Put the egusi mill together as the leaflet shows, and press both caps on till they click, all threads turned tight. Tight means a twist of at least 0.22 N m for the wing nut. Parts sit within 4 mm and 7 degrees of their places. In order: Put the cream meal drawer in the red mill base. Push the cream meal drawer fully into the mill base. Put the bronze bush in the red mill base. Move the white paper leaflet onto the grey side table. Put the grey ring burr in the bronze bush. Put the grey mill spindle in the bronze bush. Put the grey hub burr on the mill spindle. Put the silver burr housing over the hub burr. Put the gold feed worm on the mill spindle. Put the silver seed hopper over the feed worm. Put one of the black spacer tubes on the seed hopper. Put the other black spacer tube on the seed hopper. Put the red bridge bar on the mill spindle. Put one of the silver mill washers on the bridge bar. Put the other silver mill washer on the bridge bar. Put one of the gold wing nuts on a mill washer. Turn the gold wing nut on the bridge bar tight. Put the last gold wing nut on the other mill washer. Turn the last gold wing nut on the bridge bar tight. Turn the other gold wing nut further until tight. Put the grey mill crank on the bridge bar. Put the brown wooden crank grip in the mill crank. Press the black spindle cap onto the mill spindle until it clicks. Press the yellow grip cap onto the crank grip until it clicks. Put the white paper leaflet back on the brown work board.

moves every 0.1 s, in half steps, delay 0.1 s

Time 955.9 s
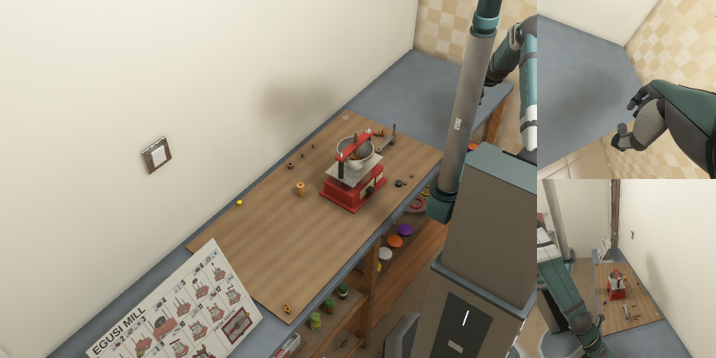C546 R665812636500600500515500599019t517523606i517570607m506544574e655694549

R498500500 B516500501
B532500502
B545500502
B552500502
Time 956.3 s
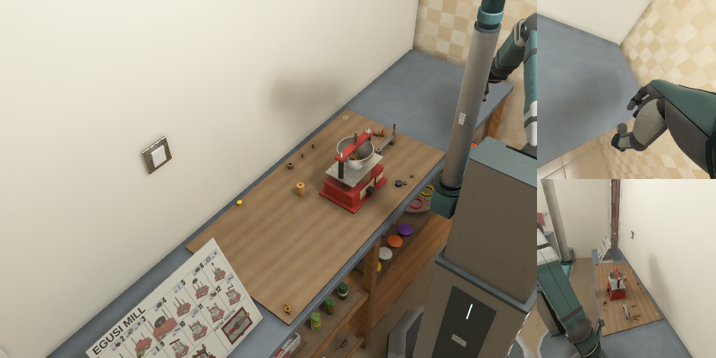C546 R672812645500600500515500599019t517523606i517570607m506544574e663694558

B552500502
R498498500 B545500501
B531500501
B514500501
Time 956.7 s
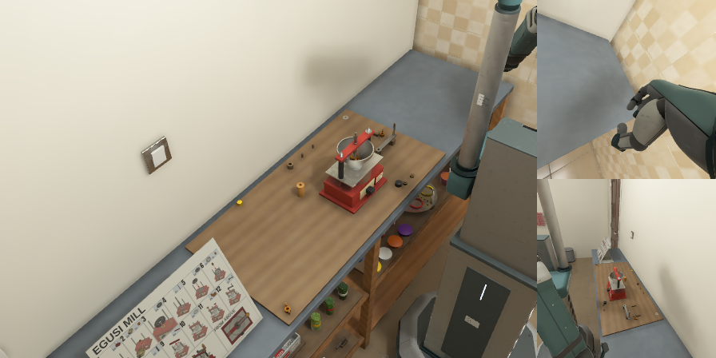C546 R685812659500600499515501599019t517523606i517570607m506544574e676694572

B503500505
B499500513
B499500525
R501502502 B499500536
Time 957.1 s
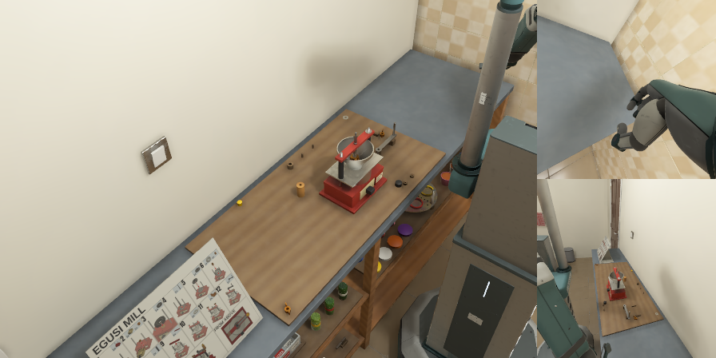C546 R679812660500600500511500599019t517523606i517570607m506544574e673694573

R498500499 B500500546
R496498499 B500500554
B500500563
R500500500 B500500570
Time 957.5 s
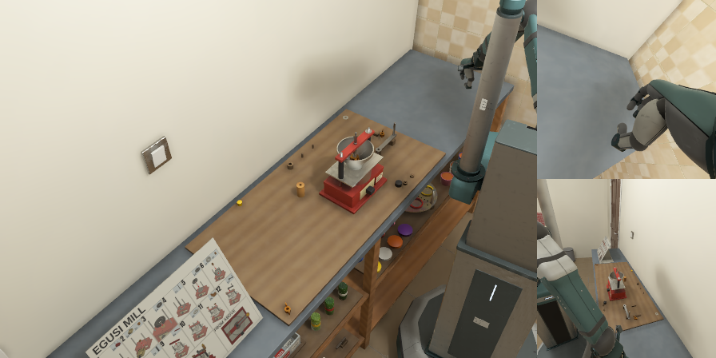C546 R652812662500600500495500600019t517523606i517570607m506544574e660694574

B500500575
B500500578
R498500499500498500500 B500500581
B500500582
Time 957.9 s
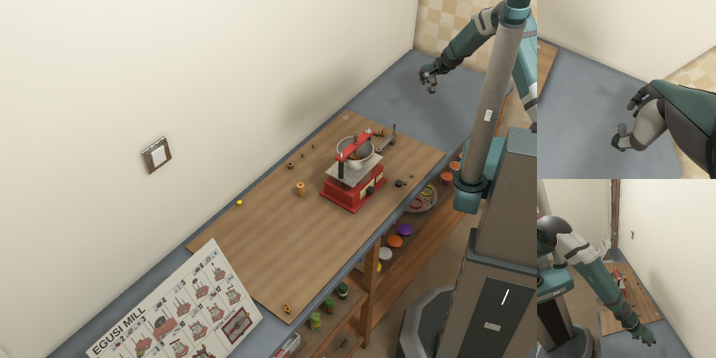C546 R613812656500600500472500596019t517523606i517570607m506544574e641694573

B500500582
B500500578
B501500575
B501500569
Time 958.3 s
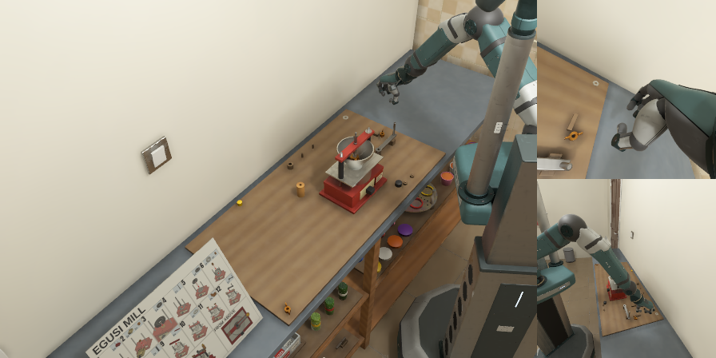C546 R576812642500600500451500587019t517523606i517570607m506544574e623694568

R501500502 B500500564
B499500556
R502498499 B500500546
B500500536
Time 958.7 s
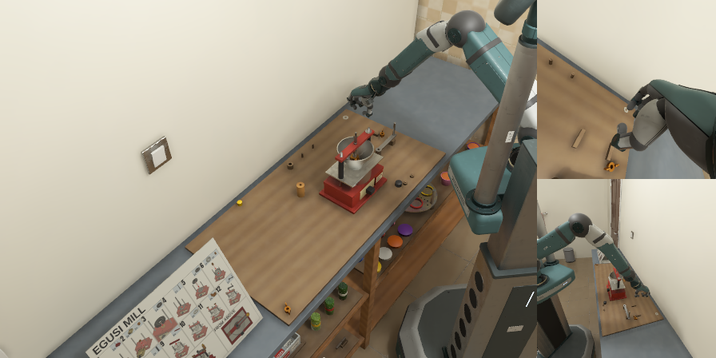C546 R552812627501600500437500577019t517523606i517570607m506544574e610694561

R502500503 B500500526
R503500501500500500500 B500500515
R503500501
hold
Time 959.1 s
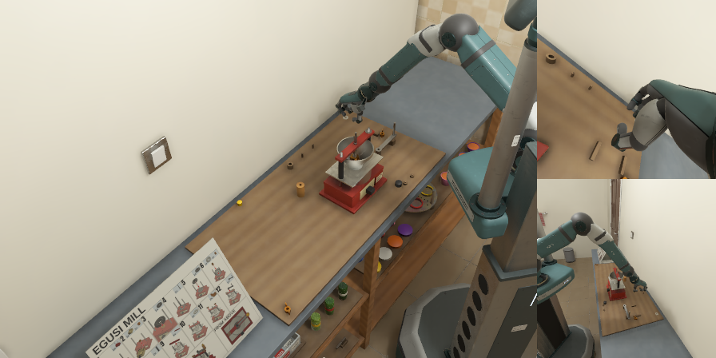C546 R546812621501600500433500574019t517523606i517570607m506544574e607694559

hold
hold
R502510521500504500500
R504522549500506500500
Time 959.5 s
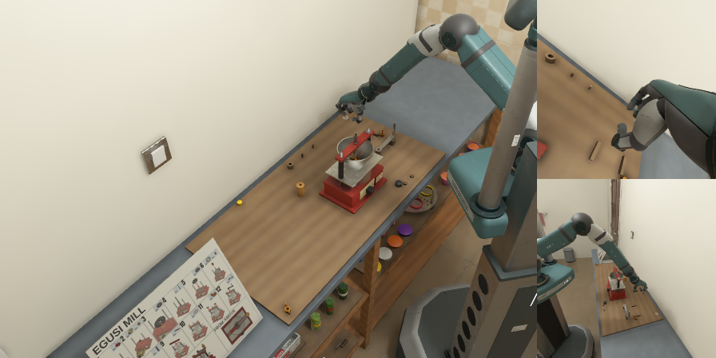C546 R546812623501600500434500575019t517523606i517570607m506544574e607695560

R505534578500510500500
R507540595501512502500
R508546606501512502500
R508548612501512502500
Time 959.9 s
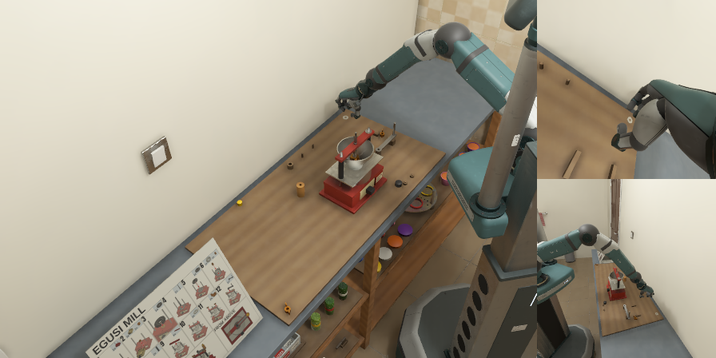C546 R547821642500600500440501580019t517523606i517570607m506544574e607709569

R508546607501510502500
R509540594501510502500
R509530572
R506520548503504501500
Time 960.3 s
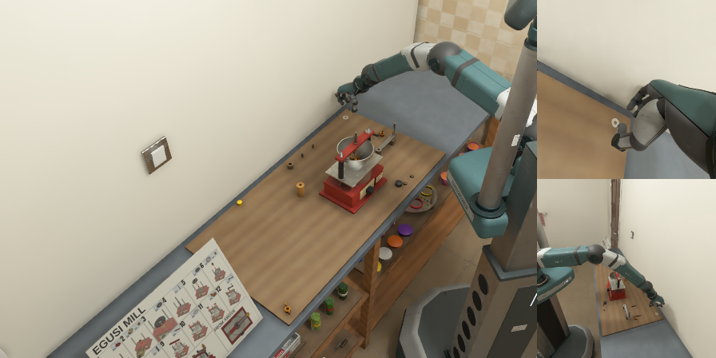C546 R548829661500600499446501584019t517523606i517570607m506544574e608729577

R504510527
hold
hold
hold
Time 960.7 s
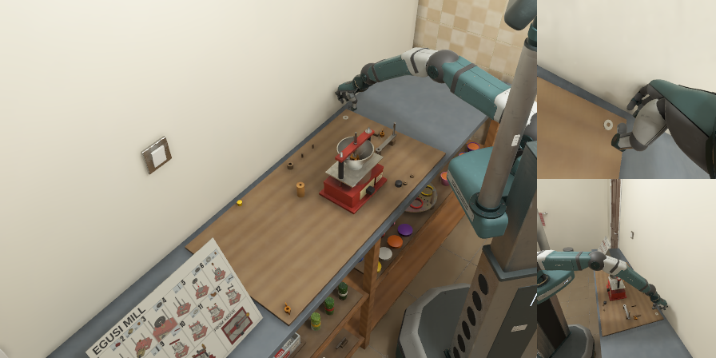C546 R549831664500600500446500584019t517523606i517570607m506544574e608733578

hold
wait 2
R500520500
R498542501
R498554501
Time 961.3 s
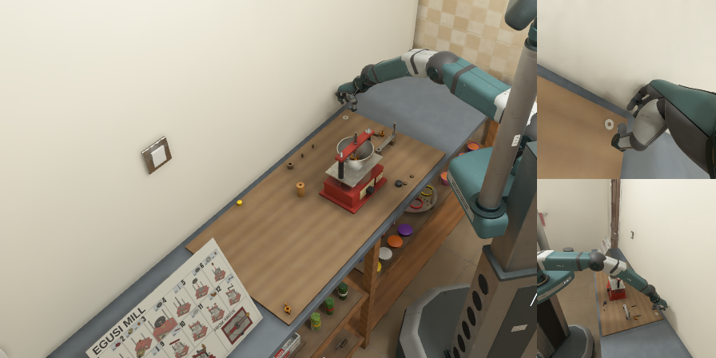C546 R549835665500600500446500584019t517523606i517570607m506544574e608737579

R500552500
R500546500
R501536502
R500520500
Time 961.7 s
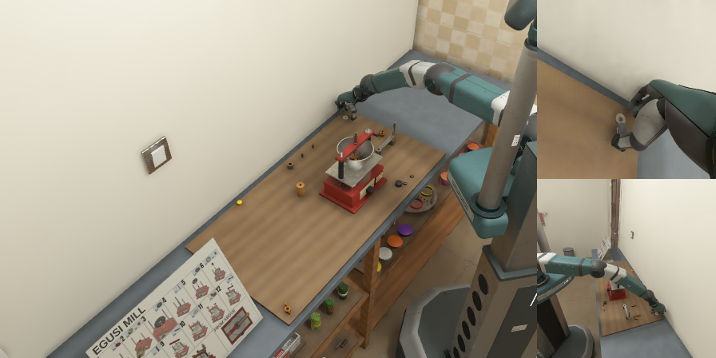C546 R548844665500600500446500584019t517523606i517570607m506544574e608746579

hold
R500500500
hold
hold
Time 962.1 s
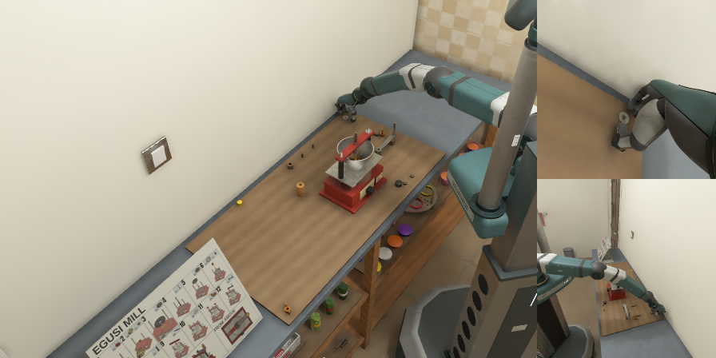C546 R548845665500600500446500584019t517523606i517570607m506544574e608747579

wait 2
R500502500
R500504500
R502506499
hold
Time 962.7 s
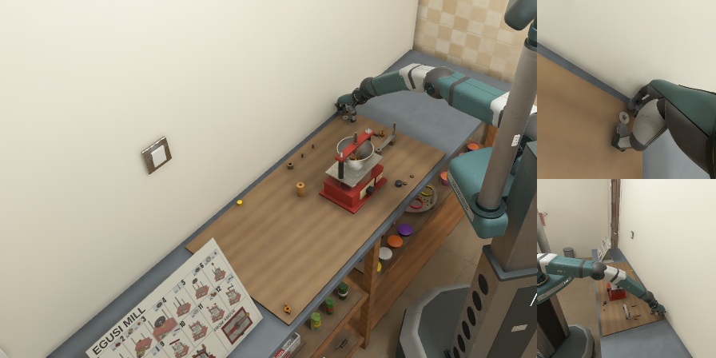C546 R548846665500600500446500584019t517523606i517570607m506544574e608748579

hold
Rt500505500i500496500
hold
Ri500496501
R500504500i501496501
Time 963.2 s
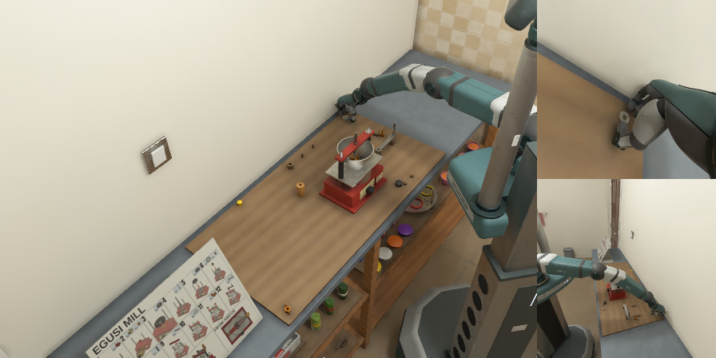C546 R548846665500600500446500584014t517526606i517567607m506544574e608748579

Ri501496500
Rt500497500i500495500
Ri500495500
Ri500496500
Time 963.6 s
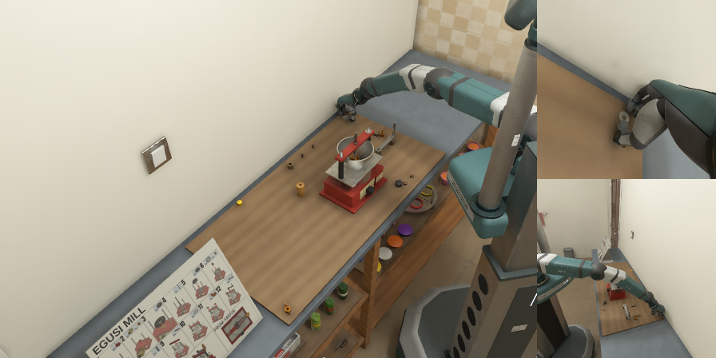C546 R548846665500600501446499584011t517527606i518563607m506544574e608748579

Ri500495500
hold
R501506497i500496500
Ri500495500
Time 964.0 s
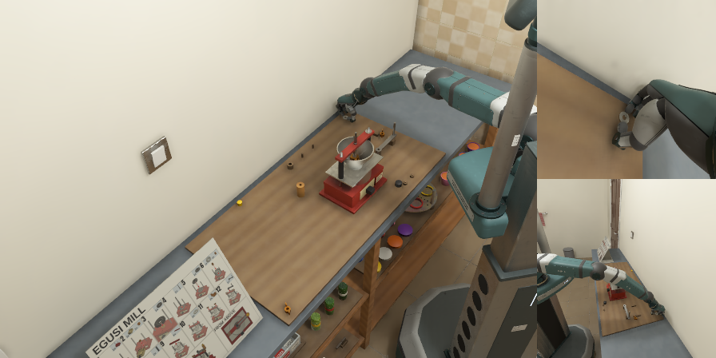C546 R548846665500600501446499584011t517525606i518559607m506544574e608748579

hold
Ri500495500
Ri500495500
Ri501495500
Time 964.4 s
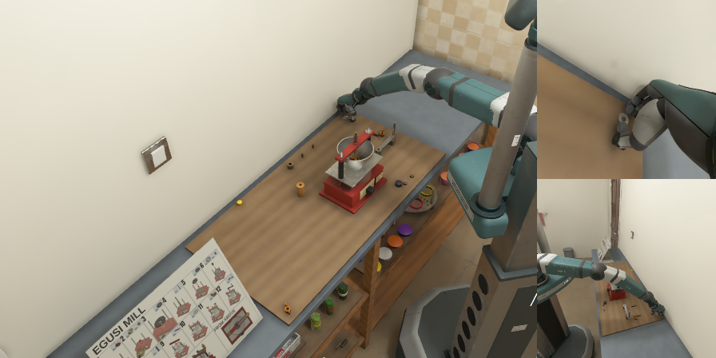C546 R548846665499600501446499584010t517525606i518556608m506544574e608748579

R503506496t500502499i500499499
R503506496t501505499i501497498m500500498
Rm500500497
Rt500503499m500500497
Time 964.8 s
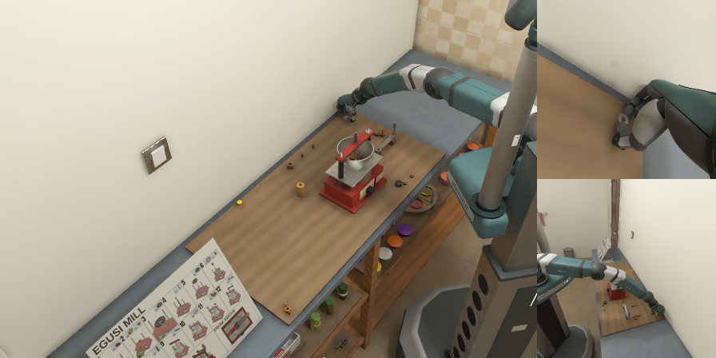C546 R548846665500600501446499584009t517526607i519557608m506544573e608748579

Rm500500497
R500506500m500500497
hold
R500502500m500500497
R500494500
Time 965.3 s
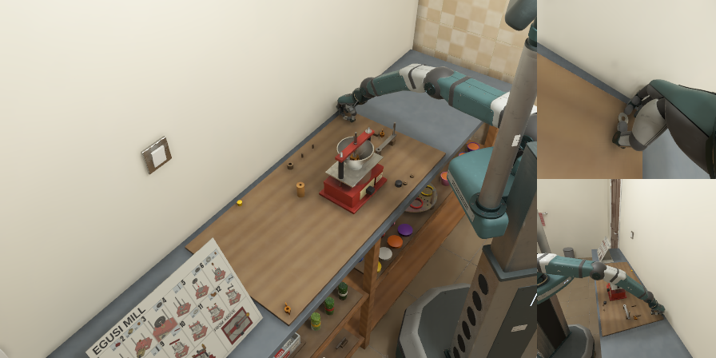C546 R548846665500600500446499584009t517527607i519558608m506544568e608748579

R500486500m500500497
R500480500
R500472500
R500462500
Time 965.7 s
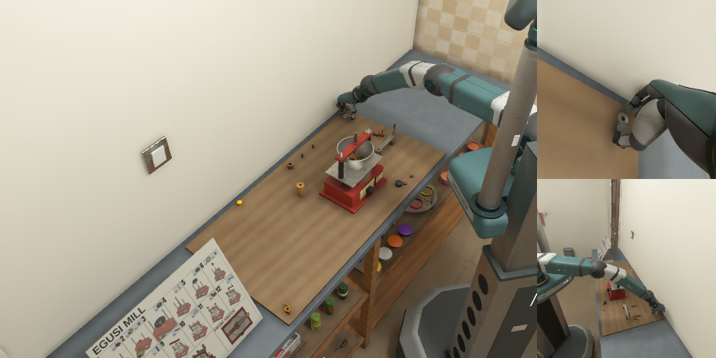C546 R548842665500600500446500584009t517527607i519558609m507544565e608744579

R500442500
R502424499
R500412500
R500408500
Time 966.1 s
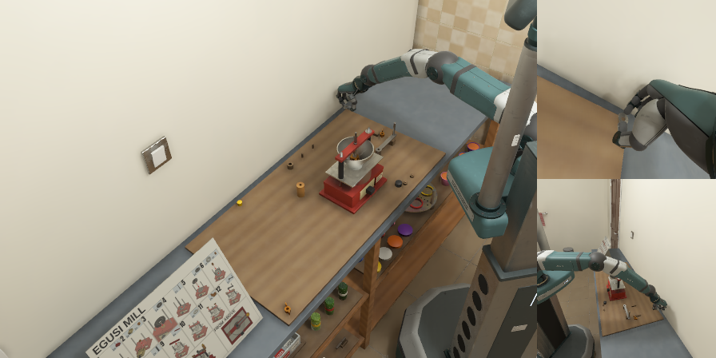C546 R548825665500600501446499584009t517527607i519558609m507544565e608730578

R500408500
R500406500
R500408500
R500406500
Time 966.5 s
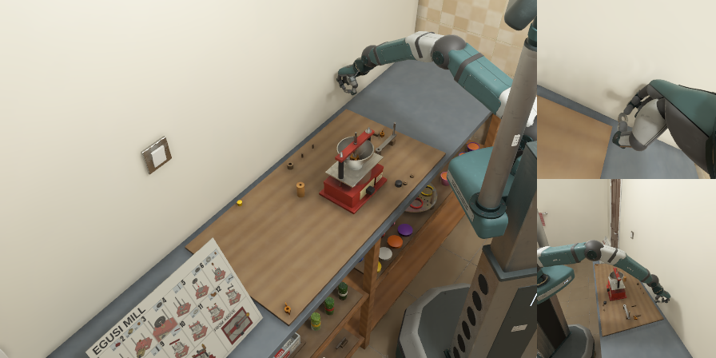C546 R548807665500600501446499584009t517527607i519558609m507544565e610716575

R502406499
R501406497
R498408487
R495406471500498500500
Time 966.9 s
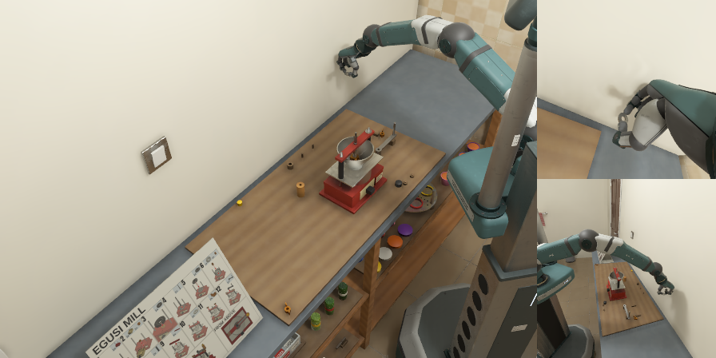C546 R548788664500600500446499584009t517527607i519558609m507544565e612705571

R490416443500494500500
R483436408499490498500
R479460381499486498500
R475482368499484498500
